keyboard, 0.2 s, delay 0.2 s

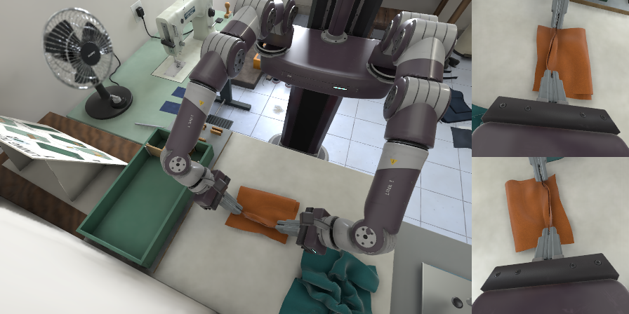R -25 625 232, 61 75 -27, -40 0 -92, 2. L 100 624 178, -66 70 29, 41 1 91, 2. Base. Camera 657, -3 84 54, 100 4 0

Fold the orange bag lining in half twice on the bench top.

R> a4 f1 s9 e2 z34 L> a4 f2 s9 q1 z33
